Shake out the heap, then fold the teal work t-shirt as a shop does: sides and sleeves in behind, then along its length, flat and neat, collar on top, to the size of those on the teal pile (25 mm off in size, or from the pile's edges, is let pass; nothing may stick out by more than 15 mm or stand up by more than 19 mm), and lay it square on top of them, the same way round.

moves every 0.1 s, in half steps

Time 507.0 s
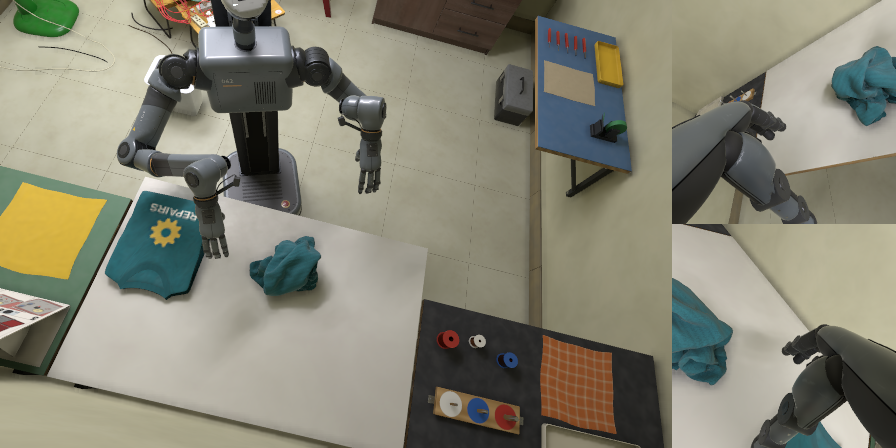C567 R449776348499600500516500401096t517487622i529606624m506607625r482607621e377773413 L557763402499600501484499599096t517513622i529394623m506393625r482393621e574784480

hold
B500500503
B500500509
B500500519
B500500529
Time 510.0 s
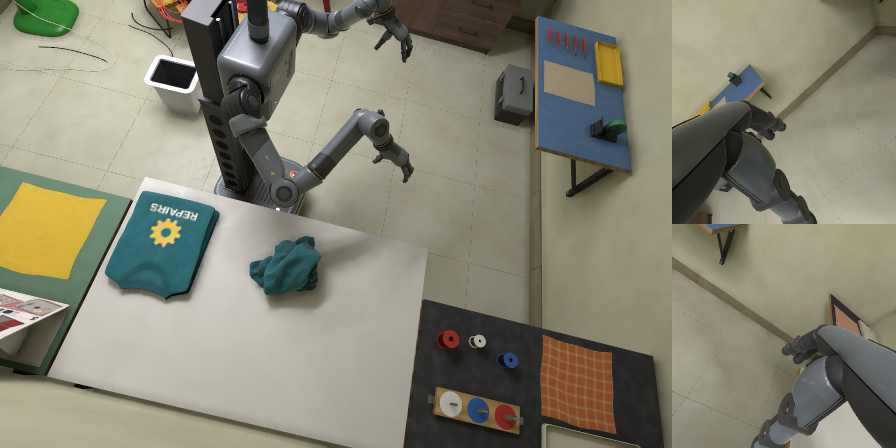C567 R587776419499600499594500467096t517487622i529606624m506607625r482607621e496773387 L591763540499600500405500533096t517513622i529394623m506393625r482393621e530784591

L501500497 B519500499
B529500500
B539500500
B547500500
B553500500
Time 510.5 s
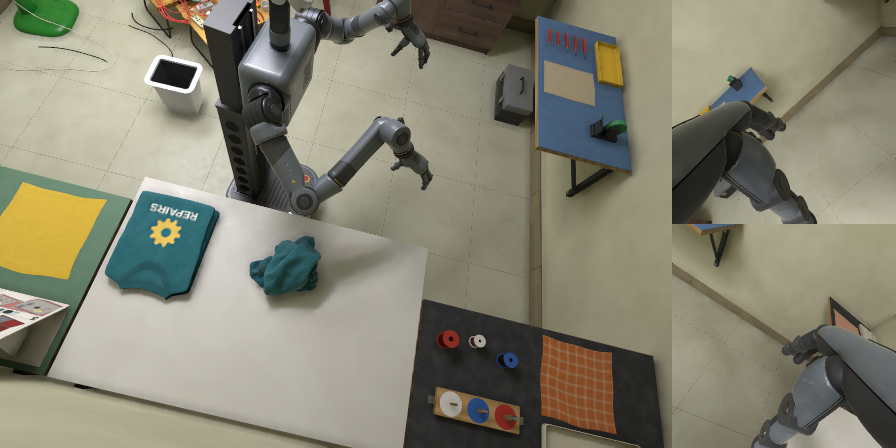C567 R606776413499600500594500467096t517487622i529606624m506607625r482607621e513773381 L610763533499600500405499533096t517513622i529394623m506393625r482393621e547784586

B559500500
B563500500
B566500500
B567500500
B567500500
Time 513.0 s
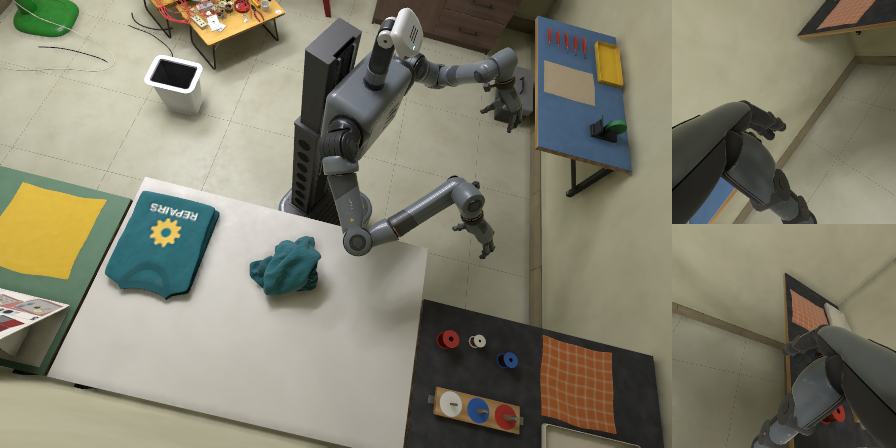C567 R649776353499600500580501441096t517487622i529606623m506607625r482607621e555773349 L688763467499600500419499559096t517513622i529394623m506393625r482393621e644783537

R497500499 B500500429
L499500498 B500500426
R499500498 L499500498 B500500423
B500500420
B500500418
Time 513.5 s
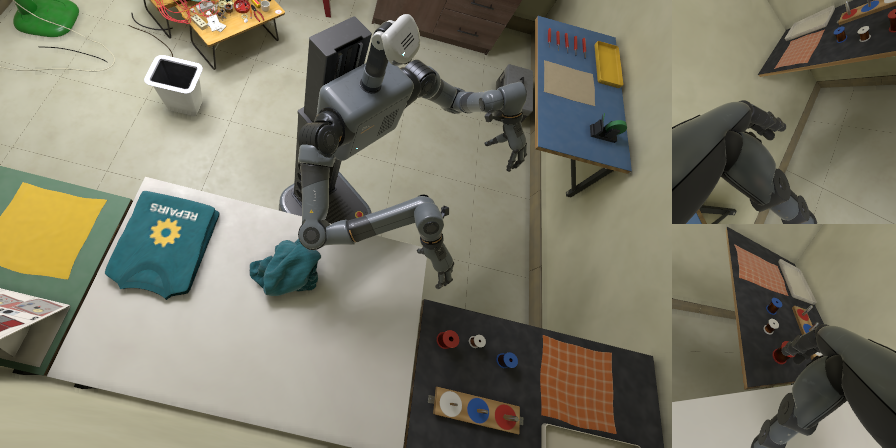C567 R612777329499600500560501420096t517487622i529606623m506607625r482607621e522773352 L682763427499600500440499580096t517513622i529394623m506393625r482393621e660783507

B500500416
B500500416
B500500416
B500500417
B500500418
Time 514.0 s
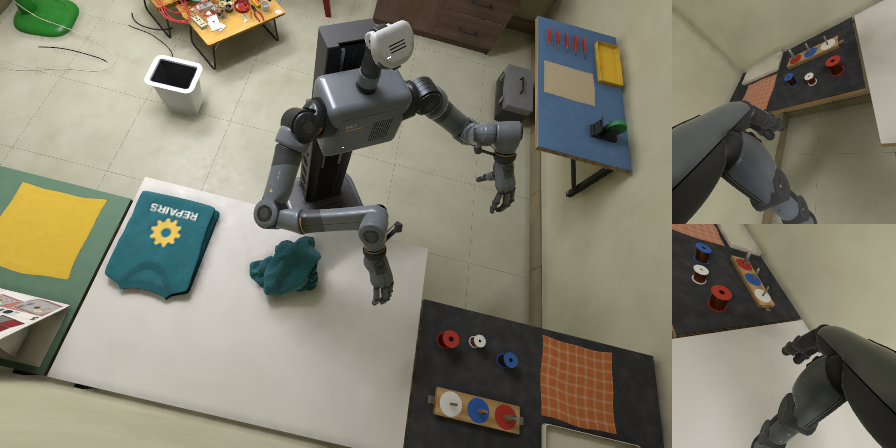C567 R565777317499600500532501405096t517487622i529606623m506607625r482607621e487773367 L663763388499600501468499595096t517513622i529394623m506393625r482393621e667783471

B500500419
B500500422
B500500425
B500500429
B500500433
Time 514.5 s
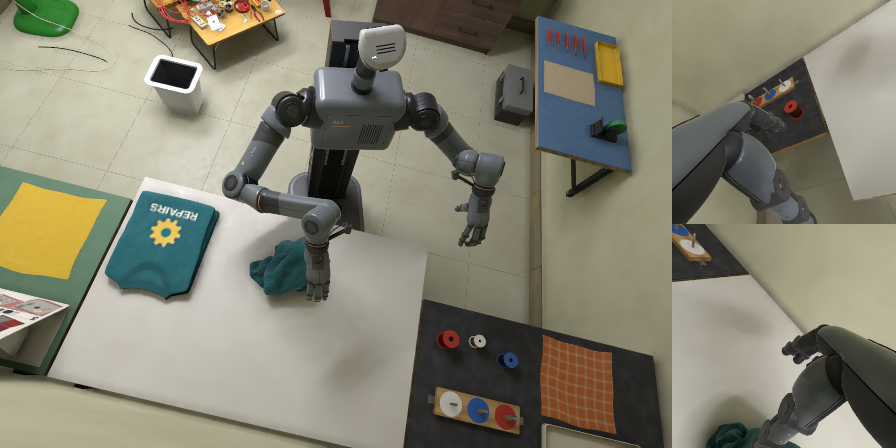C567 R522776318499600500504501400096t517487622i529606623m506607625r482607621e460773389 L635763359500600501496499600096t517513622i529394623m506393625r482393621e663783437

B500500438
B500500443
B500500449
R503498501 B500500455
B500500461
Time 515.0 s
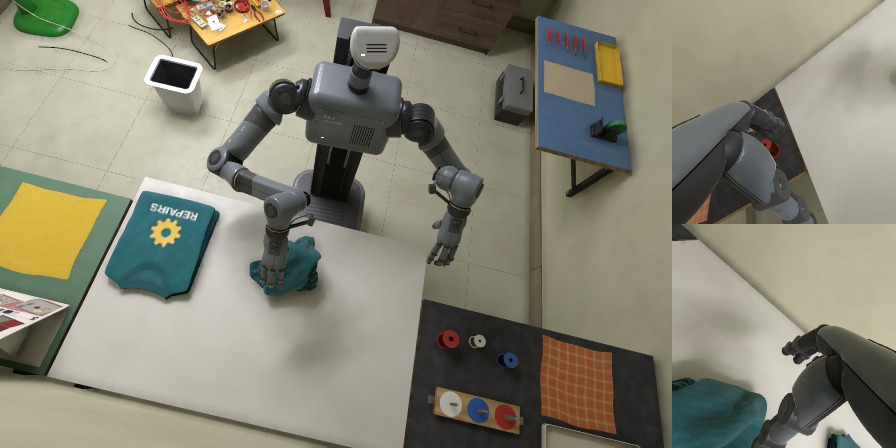C567 R493776327500600501484500401096t517487622i529606623m506607625r482607621e446773410 L612763344500600501516499599096t517513622i529394623m506393625r482393621e654783414

L503500501 B500500468
B500500474
R502500499 B500500481
L501500502 B500500488
R502500499 L503500501
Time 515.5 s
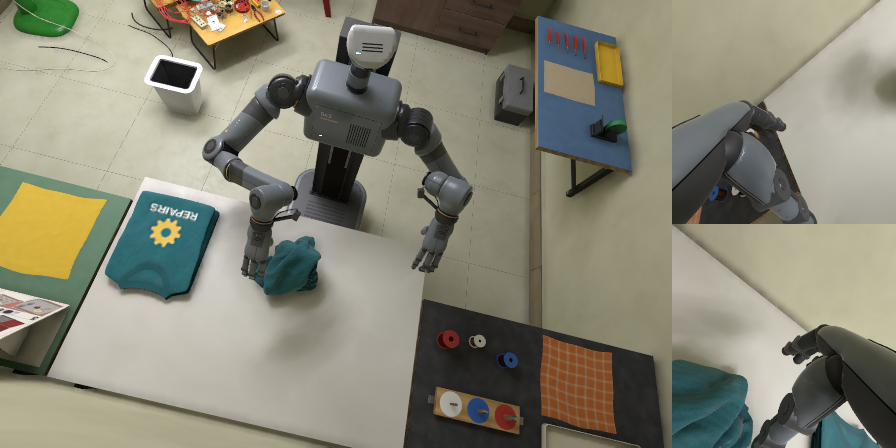C567 R482776332500600501476500403096t517487622i529606623m506607625r482607621e441773419 L602763340500600501524499597096t517513622i529394623m506393625r482393621e649783405

L503500501
hold
hold
hold
R498518504t500502501i500498501m500498500r500498500
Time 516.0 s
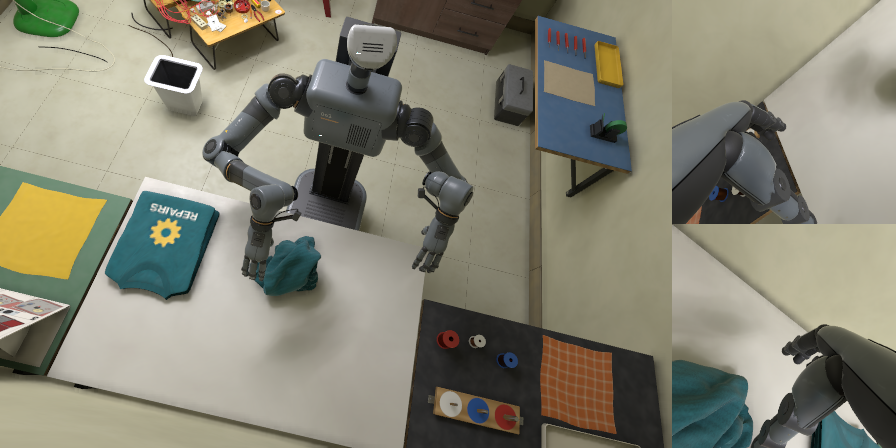C567 R482777332500600500476500403096t517487622i529606624m506607625r482607621e442773419 L603763340500600501523499597096t517513622i529394623m506393625r482393621e649784405

R498538508t500507502i499493501m500492500r501492500
R495558512t500511501i499489501m500488500r501488500
R494570513500498500500t500508501i499494500m500495500r500495500
R495574515t500505500i500496500m500495500r500495500
R495576515499498498500t500503500i500497500m500498500
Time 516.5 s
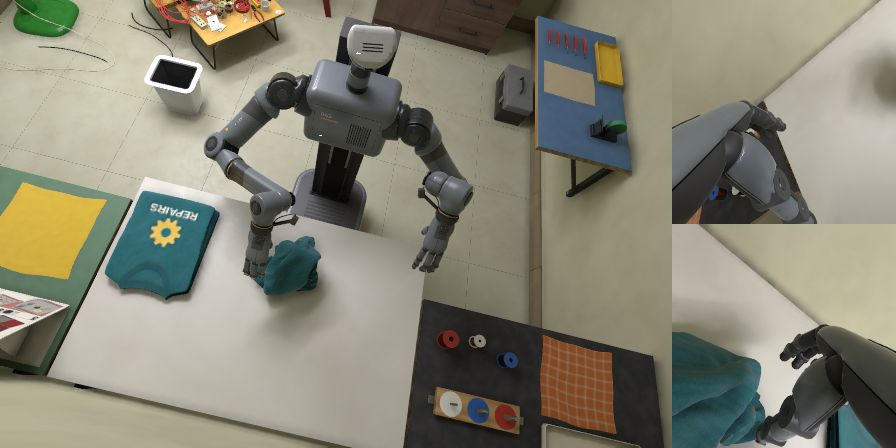C567 R481794335500600501477501403080t517499624i528595625m506596625r483595621e440779428 L603763340500600501523499597096t517513622i529394623m506393625r482393621e649784405

R495576515t500513501i499492501m500495500
R495572515t500502500i500498500m500499500
R495558512t500497500i500502500
R497540506t500494499
R499520503
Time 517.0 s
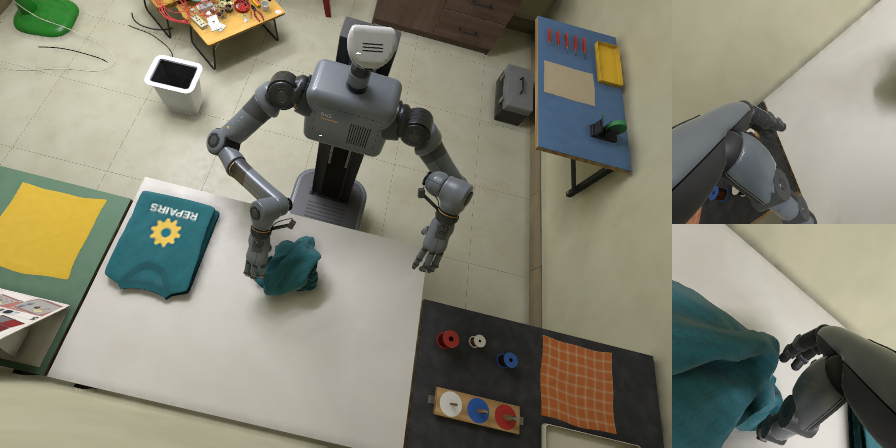C567 R480810338500600500478500403077t517500624i528593625m506594625r483594621e440785437 L603763340500600501523499597096t517513622i529394623m506393625r482393621e649784405

R501506502500498500500
hold
hold
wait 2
R500502500
R498508501
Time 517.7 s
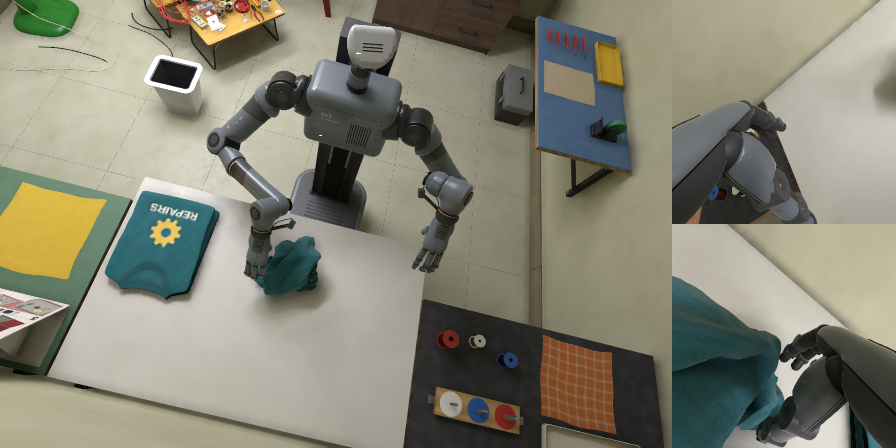C567 R480810338500600500478500402078t517500623i528594625m506594625r483594621e440785438 L603763340500600501523499597096t517513622i529394623m506393625r482393621e649784405

R499512503
R500510500
R500510500
R500510500e498498504
R499512503e496498505
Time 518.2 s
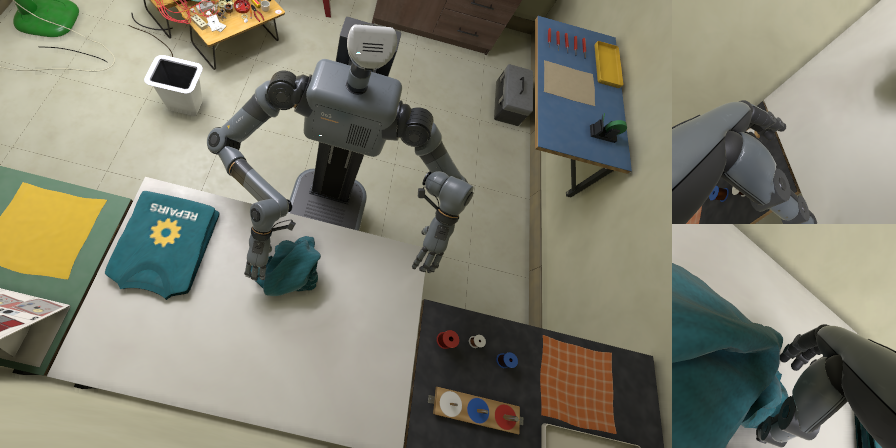C567 R480813338500600500479500402078t517500623i528594625m506594625r483594621e440786439 L603763340500600501523499597096t517513622i529394623m506393625r482393621e649784405

R499510503
R501512502
R500512500
R500512500
R501510502
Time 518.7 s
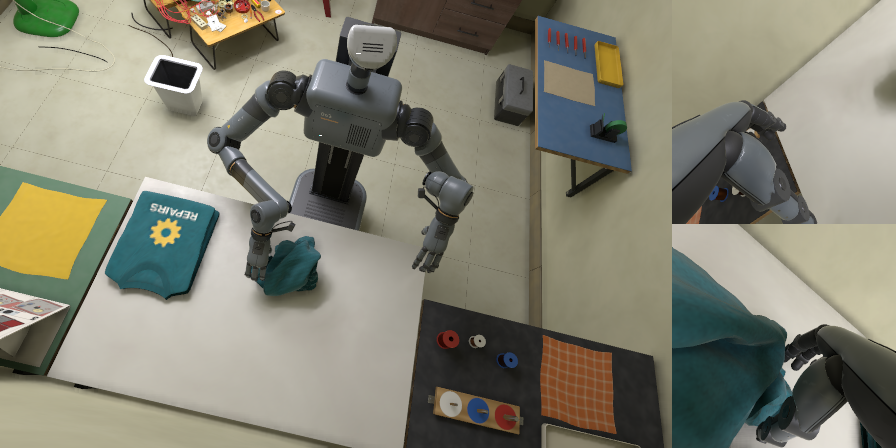C567 R480817339500600500479500402078t517500623i528594625m506594625r483594621e440786440 L603763340500600501523499597096t517513622i529394623m506393625r482393621e649784405

R499510503
R498510501
R500512500
R500512500
R498510501
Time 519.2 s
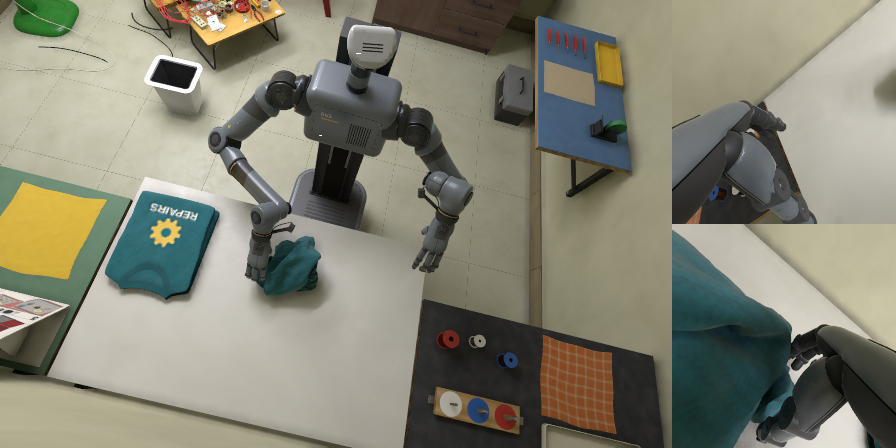C567 R480820339500600500479500402078t517500623i528594625m506594625r483594621e441787441 L603763340500600501523499597096t517513622i529394623m506393625r482393621e649784405

R499510503
R501512502
R501512502
R501510502
R500510500
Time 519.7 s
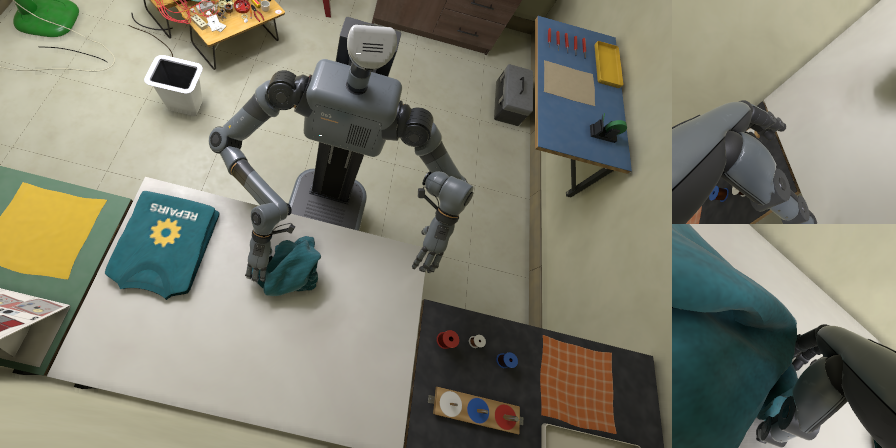C567 R480823339500600500479500402078t517500623i528594625m506594625r483594621e441788442 L603763340500600501523499597096t517513622i529394623m506393625r482393621e649784405

R500512500
R499512503
R499512503
R500510500
R500510500
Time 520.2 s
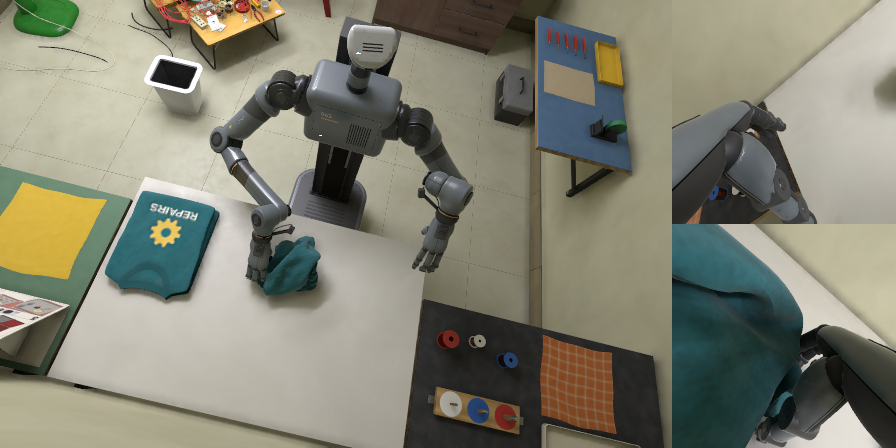C567 R480826339500600500479500402078t517500623i528594625m506594625r483594621e441789442 L603763340500600501523499597096t517513622i529394623m506393625r482393621e649784405

R500512500
R499512503
R500500500
hold
hold
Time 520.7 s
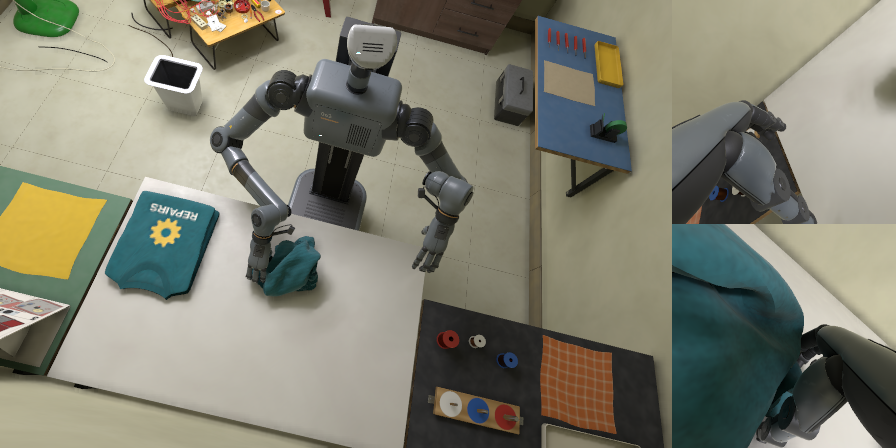C567 R480826339500600500479500402078t517500623i528594625m506594625r483594621e442789443 L603763340500600501523499597096t517513622i529394623m506393625r482393621e649784405

Ri500500499
hold
hold
Rm500499500
R498500501t500503500i499495500m500498500r500498500
Rt500506500i499492501m500495500r500495500
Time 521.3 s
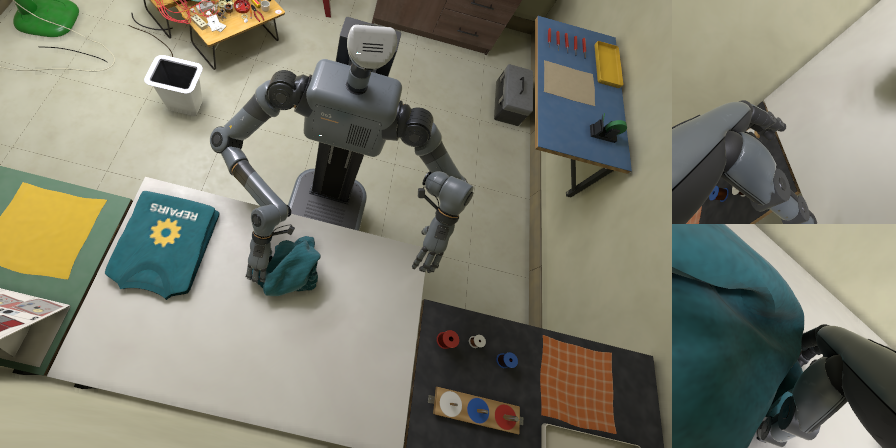C567 R480826339500600500479500402077t517500623i528593624m506594624r483593621e442789443 L603763340500600501523499597096t517513622i529394623m506393625r482393621e649784405

Rt500506500i499492501m500495500
Rt500506500i499493500m500495500r500495500
R501502502t500505500m500495500r500495500
R501504502t500505500i499495500m500495500r500495500
R500504500t500505500i499494500m500495500r500495500
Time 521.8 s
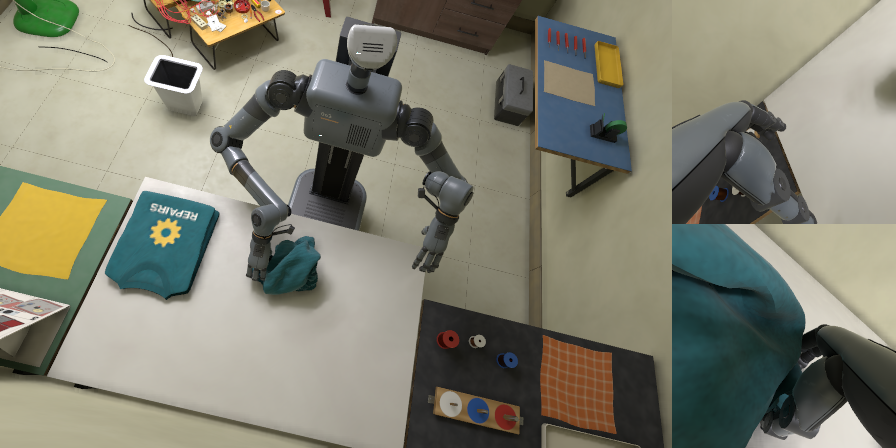C567 R480826339500600500479500402060t517509623i527585624m506585624r484585621e442789443 L603763340500600501523499597096t517513622i529394623m506393625r482393621e649784405

Rt500504500m500495500r500495500
Rt500504500i499494500m500495500r500495500
R500506500t500504500i499495500m500495500r500495500
Rt500504500i499495500m500495500r500495500
R499504503t500504500i500495500m500495500r500495500
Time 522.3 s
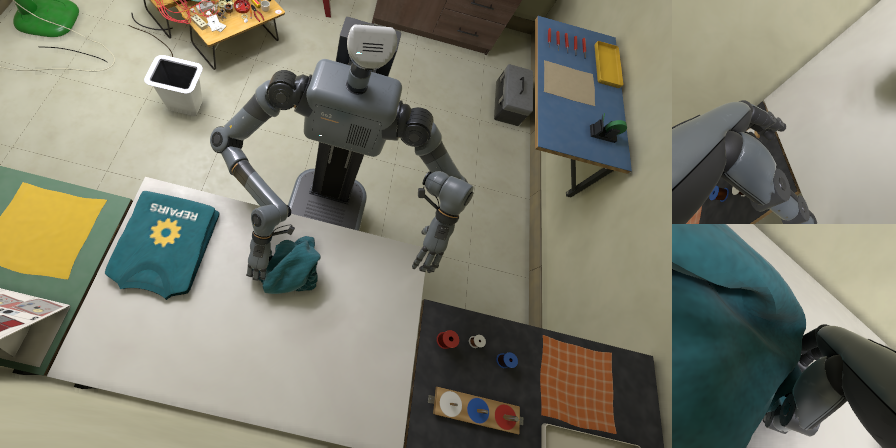C567 R480826339500600499479499402046t517516623i526579624m506577624r485577621e442789443 L603763340500600501523499597096t517513622i529394623m506393625r482393621e649784405

Rt500504500m500495500r500495500
Rt500504500i500496500m500495500r500495500
R500506500t500504500i500496500m500495500r500495500
Rt500504500i500496500m500495500r500495500
Rt500504500i500496500m500495500r500495500
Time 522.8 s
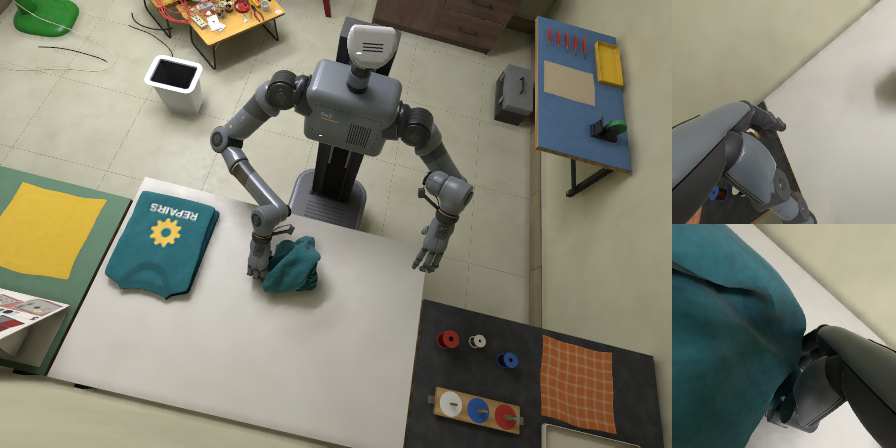C567 R480826339500600499478499402034t517521623i526575624m506569624r485569621e442789443 L603763340500600501523499597096t517513622i529394623m506393625r482393621e649784405

Rt500504500i500496500m500495500r500495500
Rt500504500i500496500m500495500r500495500
Rt500504500i500496500m500495500r500495500
Rt500504500i500496500m500495500r500495500
Rt500504500i500496500m500495500r500495500
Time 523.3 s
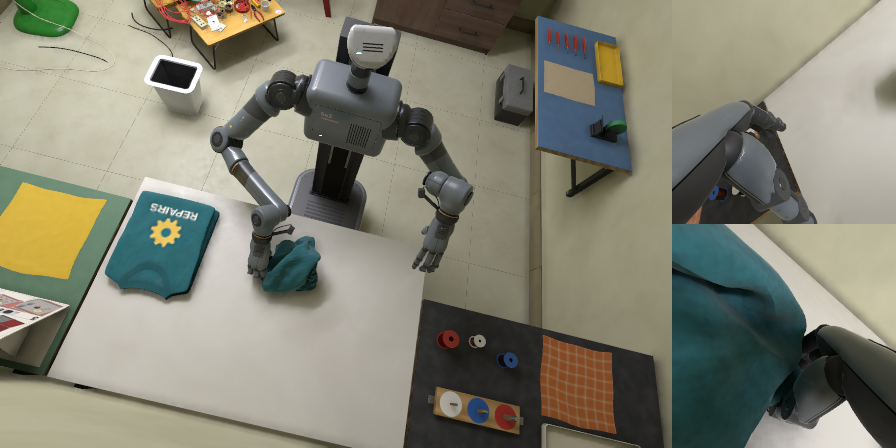C567 R480826339500600499478499402023t517527624i526571624m506562625r486561621e442789443 L603763340500600501523499597096t517513622i529394623m506393625r482393621e649784405

R499504503t500504500i500496500m500495500r500495500
Rt500505500i500496500m500495500r500494500
Rt500505500i500496500m500494500r500494500
R500506500t500505500i500495500m500494500r501494500
Rt500505500m500494500r501494500
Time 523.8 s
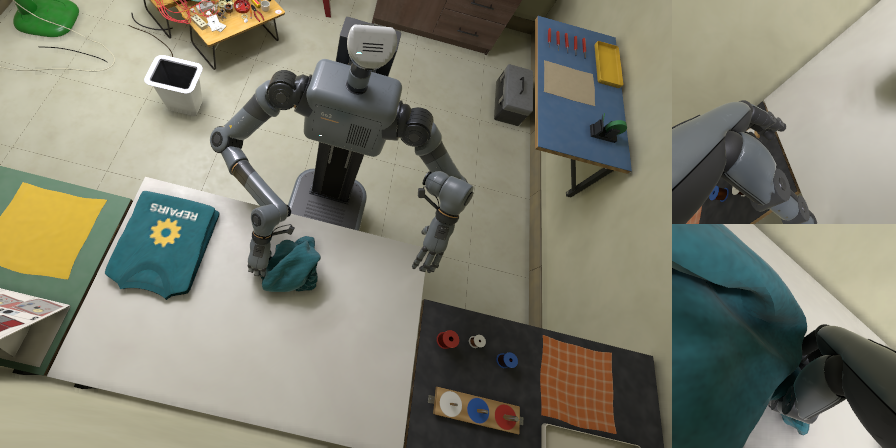C567 R480826339500600499478500402012t517532624i525566625m506555625r487552621e442789443 L603763340500600501523499597096t517513622i529394623m506393625r482393621e649784405

Rt500506500i500495500m500493499r500495500
Rt500507499i500495500m500493499
Rt500504499i499494500m500497499
R499506503i499494500
Ri499493499
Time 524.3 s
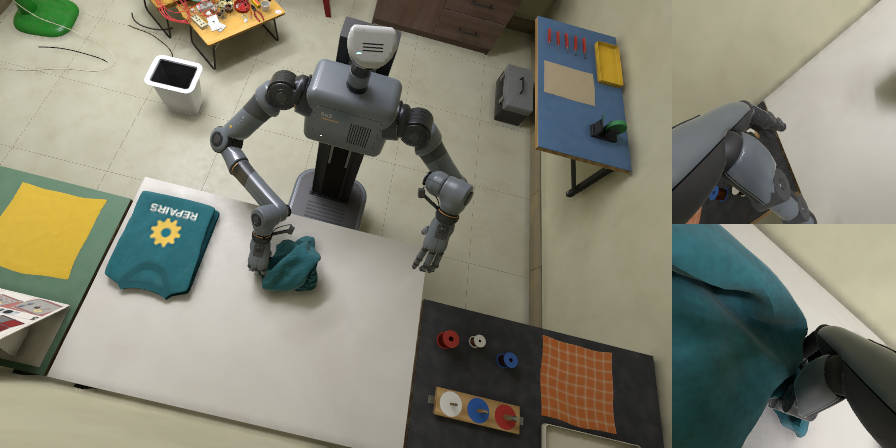C567 R480826339500600499479500402008t517532625i525561626m506553626r487548621e442789443 L603763340500600501523499597096t517513622i529394623m506393625r482393621e649784405

R501506502t500510497m500495498r500501500
Rt502526491i499486495m500491496
Rt505539481i498479490m500487492
R498504501t506543476i498477488m500484491
Ri498478489r500499500
Rt507542477
R500506500
hold
R500504500
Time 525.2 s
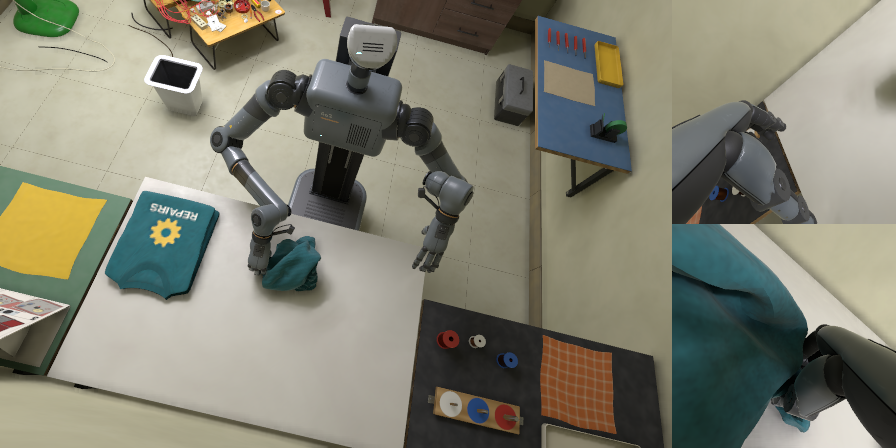C567 R480826339500600500478500402003t516536624i524557624m506554626r487548621e442789443 L603763340500600501523499597096t517513622i529394623m506393625r482393621e649784405

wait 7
R500506500
hold
hold
hold
R500504500
hold
hold
hold
hold
hold
R500506500
hold
hold
R500504500
hold
hold
hold
hold
hold
R500484500
R500466500
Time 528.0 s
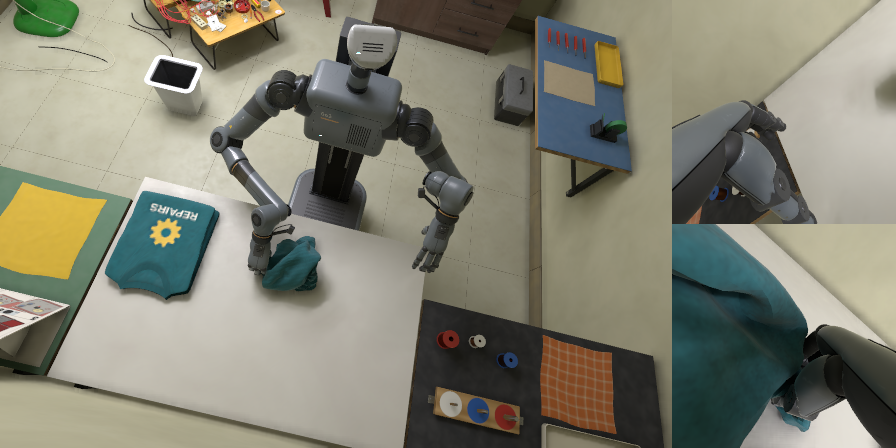C567 R480825340500600500478500402003t516536624i524557624m506554626r487548621e441789442 L603763340500600501523499597096t517513622i529394623m506393625r482393621e649784405

R502444499
R504428500
R506422499
R506422499498500501500
R506422499492498502500
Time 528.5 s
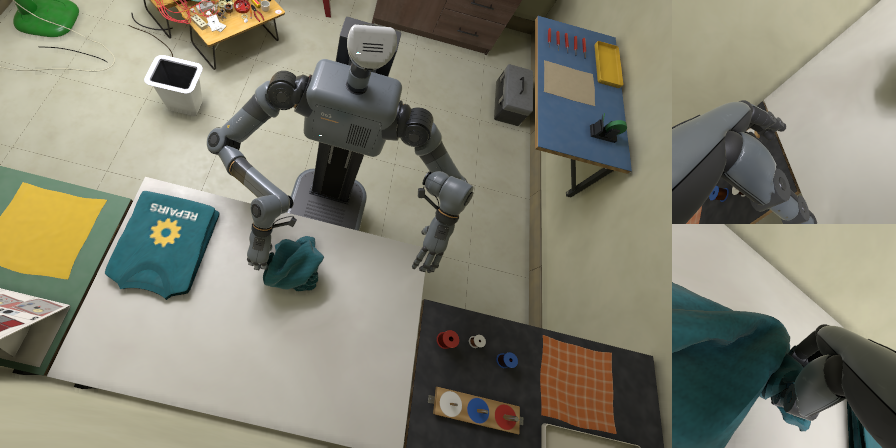C567 R481806339500600499478499402003t516536623i524557624m506554627r487548621e440785437 L603763340500600501523499597096t517513622i529394623m506393625r482393621e649784405

R507422500487498501500
R508424502483496503500e489482493
R510424501483496503500
R512424500483496503500
R511424498483496503500m500481490
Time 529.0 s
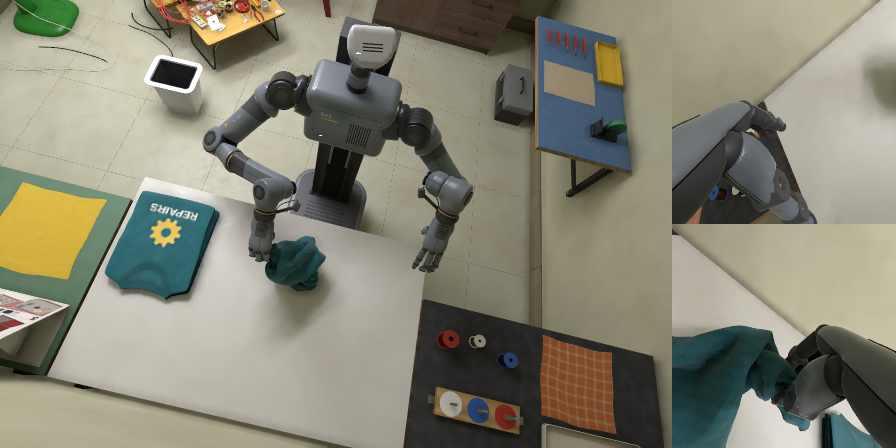C567 R483785339498599484482484403003t516537623i524557624m506555627r487548621e438781434 L603763340500600501523499597096t517513622i529394623m506393625r482393621e649784405

R513426499482496501500
R514426501482494501500
R515424498483494503500i498477489
R515426498483496503500
R517426497482496501500e499478475
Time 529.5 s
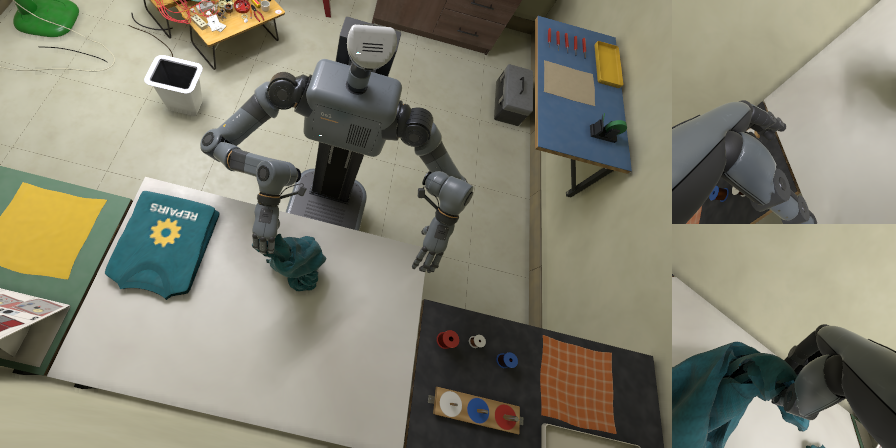C567 R487764338497595468486468406003t516537623i524558625m506555627r487548621e438777429 L603763340500600501523499597096t517513622i529394623m506393625r482393621e649784405

R520426498482496501500e498474473
R520426498483496503500
R520426498483496503500
R521426497483496503500
R523426496482496501500
